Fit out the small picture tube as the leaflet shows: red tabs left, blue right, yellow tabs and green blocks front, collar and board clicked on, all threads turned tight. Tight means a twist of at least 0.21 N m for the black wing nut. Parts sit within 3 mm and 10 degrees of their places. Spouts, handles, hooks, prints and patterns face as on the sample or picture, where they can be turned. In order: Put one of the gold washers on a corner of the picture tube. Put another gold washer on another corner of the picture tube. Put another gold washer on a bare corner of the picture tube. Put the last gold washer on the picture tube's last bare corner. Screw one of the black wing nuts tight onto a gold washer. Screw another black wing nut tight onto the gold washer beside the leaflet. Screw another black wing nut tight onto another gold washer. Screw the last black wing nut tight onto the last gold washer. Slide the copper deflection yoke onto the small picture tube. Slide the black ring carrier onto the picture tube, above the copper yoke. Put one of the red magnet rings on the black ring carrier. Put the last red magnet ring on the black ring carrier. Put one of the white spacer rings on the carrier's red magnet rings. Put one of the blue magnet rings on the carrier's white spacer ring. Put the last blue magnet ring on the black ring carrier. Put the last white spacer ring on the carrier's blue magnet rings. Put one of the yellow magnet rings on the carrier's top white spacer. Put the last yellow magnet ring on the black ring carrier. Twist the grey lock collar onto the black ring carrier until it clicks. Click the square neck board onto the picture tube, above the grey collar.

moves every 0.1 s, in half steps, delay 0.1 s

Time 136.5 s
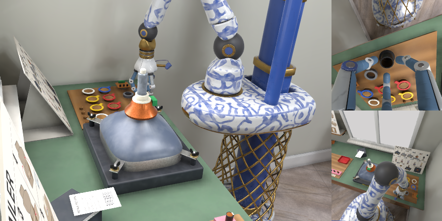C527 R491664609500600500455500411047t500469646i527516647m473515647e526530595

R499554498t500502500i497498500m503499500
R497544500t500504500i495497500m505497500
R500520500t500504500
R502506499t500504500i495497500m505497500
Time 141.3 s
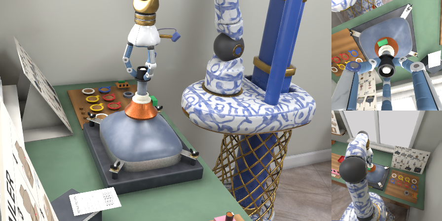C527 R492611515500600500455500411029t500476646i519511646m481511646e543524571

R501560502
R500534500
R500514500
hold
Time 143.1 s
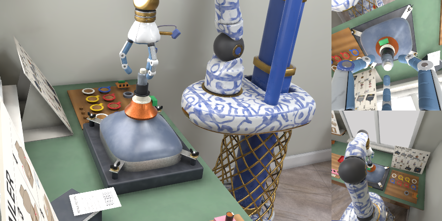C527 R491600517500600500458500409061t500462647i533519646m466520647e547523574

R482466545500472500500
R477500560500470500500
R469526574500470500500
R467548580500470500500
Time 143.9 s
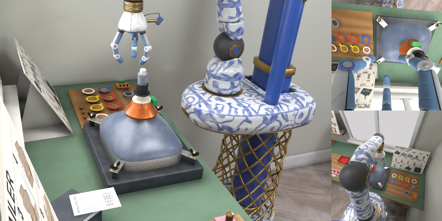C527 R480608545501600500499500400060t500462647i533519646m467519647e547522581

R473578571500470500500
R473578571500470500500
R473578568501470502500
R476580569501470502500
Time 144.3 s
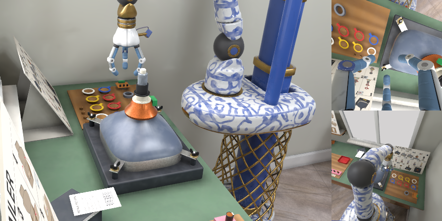C527 R474625560501600500521499402060t500462647i533519646m467519647e539524582

R474582567501470502500
R474584567500470503500
R475584564500472503500
R476584563501472502500
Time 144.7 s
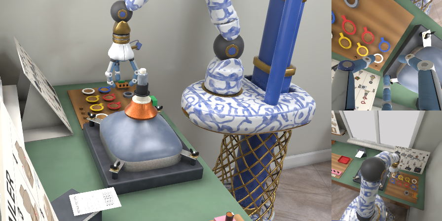C527 R469643574501600500542499409060t500462647i533519646m467519647e527529585

R478584562501470502500
R477584560501470502500
R479580553501472502500
R485564538500476503500
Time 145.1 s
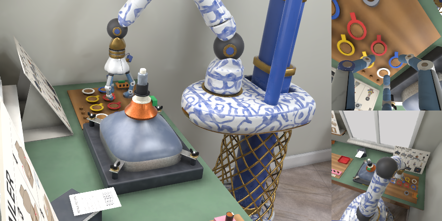C527 R464661587501600500561500421060t500462647i533519646m467519647e513538592

R493544523498480501500
R496522511
hold
R500498500501500502500
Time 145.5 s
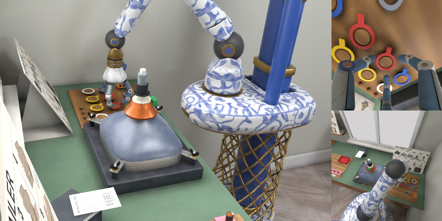C527 R462669591501600499570499428060t500462647i533519646m467519647e509542595

R502498499
hold
hold
hold
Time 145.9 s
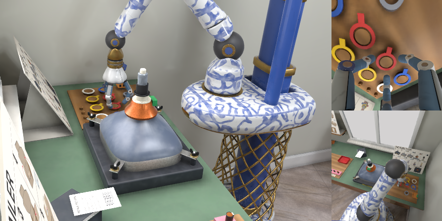C527 R462669591500600500570500428060t500462647i533519646m467519647e509542595

R498510501
R498520501t500503500i498499500m503498500
R498520501t500506500i496498500m505497500
R501512502
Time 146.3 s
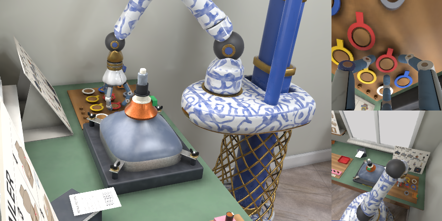C527 R462672591500600500570500428056t500464647i532518646m469518647e507544595

R501506502t500506500i496498500m505497500
R500502500t500506500i496498500m505497500e498500491
Rt500501500i496498500m501500500
R500498500t500503499i497498499m504498499
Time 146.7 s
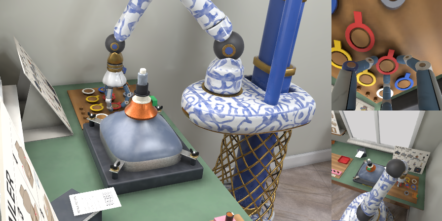C527 R462673591500600500570500428049t500469647i529517647m472517647e507544594

R500488500t500505498i494496498m506496497
R500474497i495497498
R504460492500508500500
R506450485500520500500
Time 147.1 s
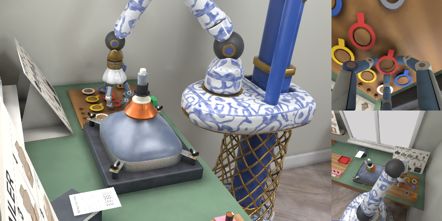C527 R462668591500600500568500427048t500469647i529517646m472516646e510541593

R506440479500528500500
R510436477502534499500
R510438474500536497500
R510438471499538498500
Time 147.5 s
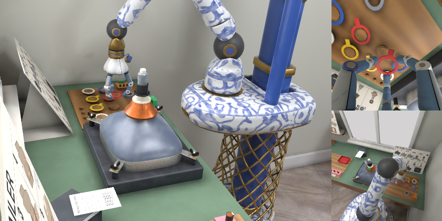C527 R464655586500600500549500413048t500469647i529517646m472516646e519534589

R510438471500538500500
R512438467500538500500
R514442466499536498500
R512442464499536498500
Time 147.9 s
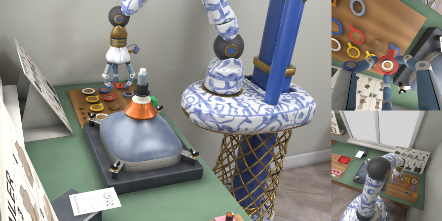C527 R467642579500600500523500403048t500469647i529517646m472516646e528528585

R514442463502536499500
R514444463502536499500
R515446462499538498500
R516448459499538498500
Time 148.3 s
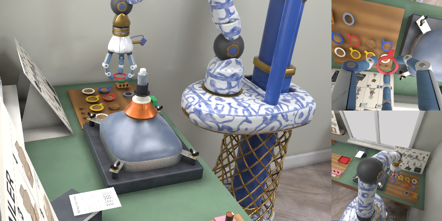C527 R470630571500600500495500400048t500469647i529517646m472516646e537525583

R516448456500538500500
R516448456500536500500
R516450456499536498500
R518452455499536498500
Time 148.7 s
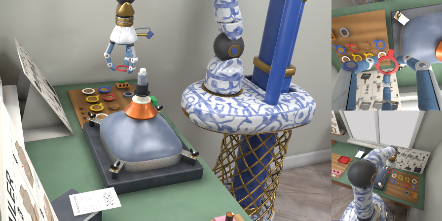C527 R473619562500600500468500405048t500469647i529517646m472516646e544523582

R519454454499536498500
R519454451500538500500
R519456451500538500500
R518458449499538498500
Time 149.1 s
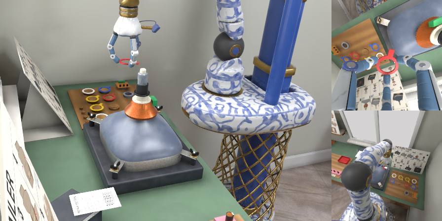C527 R478609552499600500443500418048t500469647i529517646m472516646e548522581

R520460448499536498500
R520462445500536500500
R522464444500538500500
R523468443499538498500
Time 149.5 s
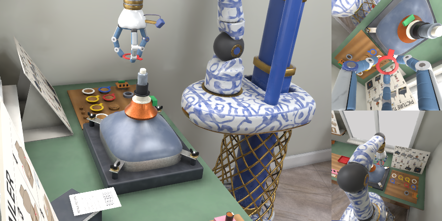C527 R482601540499600500423500437048t500469647i529517646m472516646e550521579

R523472443499536498500
R523474440499538498500
R525480439500538500500i494497498m505496499
R525488439500536500500
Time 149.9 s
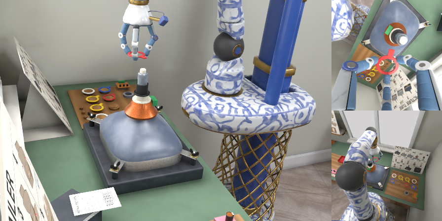C527 R487595528500600500408500460048t500469647i529517646m472516646e550522577

R525500441500536500500
R522512444499536498500
R515524462499532498500
R508528478500524500500
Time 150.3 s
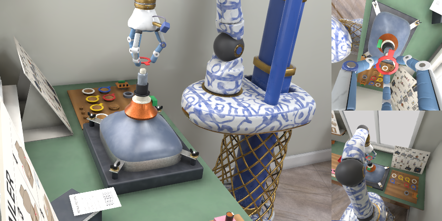C527 R491598516500600500401500485048t500469647i528517646m472516647e547523572

R502518493500512500500
R502506499
hold
hold
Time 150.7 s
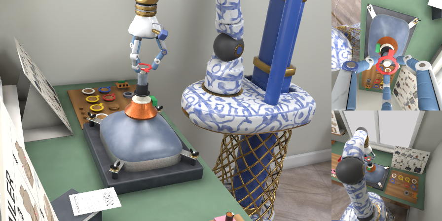C527 R492600515500600500400500490048t500469647i528517646m472516647e547523572

R500512500
R500526500
R500544500
R501556502
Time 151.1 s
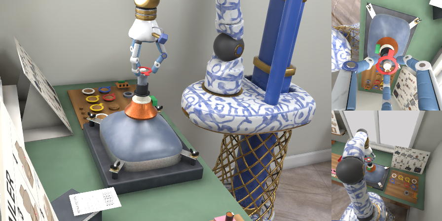C527 R492605515500600500400500490048t500469647i528517646m472516647e546524571

R501548502500498500500
R501530502
R500514500
R499506498
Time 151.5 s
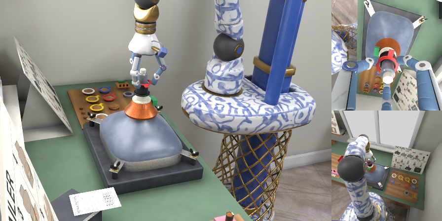C527 R492613515500600500401500489048t500469647i528517646m472516647e545524570

hold
R504500502
R503500503i496496499m506497498
R498500504
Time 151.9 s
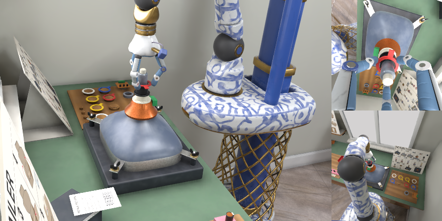C527 R492613516500600500401500489048t500469647i528517646m472516647e545524570

R496500501
R496502498
R499514498
R502526499
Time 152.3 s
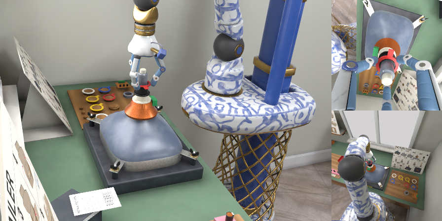C527 R492615516500600500401500489048t500469647i529516646m473516646e544524569

R503530500
R503526500i494498498m505496499
R501514502
hold
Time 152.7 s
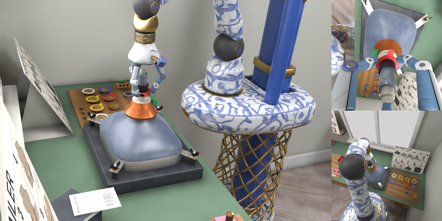C527 R492620516500600500401500489048t500469647i528517646m472516647e543525568

hold
R500500500
Rt500504499i496497499m504497499
R500500500500498500500t500501500i499499500m502499500
Rt500499500i501500500m499500500
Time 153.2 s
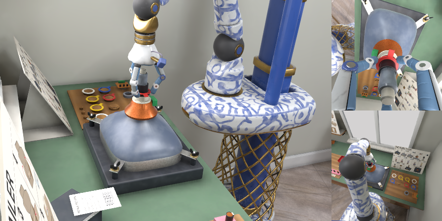C527 R492620516500600500401500489049t500469647i529517646m472516647e543525568

Rt500499500i501501500m499501500
Rt500498500i502501500m498501500
Rt500497500i502501500m498501500
R500496500t500494500i505503500m496502500
R500480500i503502500
